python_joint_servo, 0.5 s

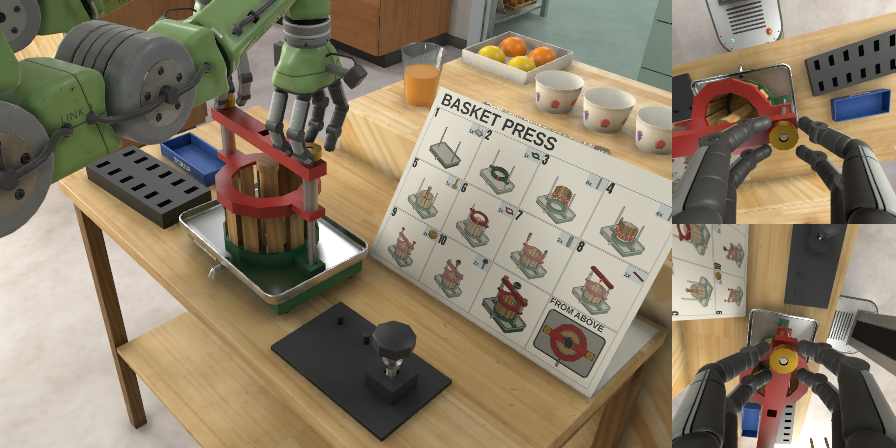R joints -18 -9 84 29 131 133 -41, 510 -56 261, 0 0 -100, -98 -18 0, 29, tips 18 -23 147, 18 22 146, -18 22 146, -18 -22 146. L joints -5 -12 82 37 52 -138 -46, 515 160 260, -1 0 -100, 22 98 -1, 28, tips 19 22 146, 18 -22 146, -18 -22 147, -18 22 146. Torso joints 818. Base. Camera -22 -709 728, 54 61 -58, 75 -66 1
right.servo_j([-0.321, -0.149, 1.466, 0.514, 2.287, 2.317, -0.715])
right.gripper.move(0.029)
right.move_thumb(0.018, -0.023, 0.147)
right.move_index(0.018, 0.022, 0.146)
right.move_middle(-0.018, 0.022, 0.146)
right.move_ring(-0.018, -0.022, 0.146)
left.servo_j([-0.085, -0.217, 1.437, 0.654, 0.915, -2.400, -0.797])
left.gripper.move(0.028)
left.move_thumb(0.019, 0.022, 0.146)
left.move_index(0.018, -0.022, 0.146)
left.move_middle(-0.018, -0.022, 0.147)
left.move_ring(-0.018, 0.022, 0.146)
torso.move(0.818)
base.move(0.000, 0.000, 0.000)

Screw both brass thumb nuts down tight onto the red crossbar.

right.servo_j([-0.321, -0.154, 1.529, 0.444, 2.302, 2.296, -1.801])
right.move_thumb(0.018, -0.022, 0.147)
right.move_index(0.018, 0.023, 0.146)
right.move_middle(-0.018, 0.022, 0.147)
right.move_ring(-0.018, -0.023, 0.146)
left.servo_j([-0.084, -0.238, 1.533, 0.556, 0.883, -2.354, -0.194])
left.move_thumb(0.019, 0.022, 0.147)
torso.move(0.811)
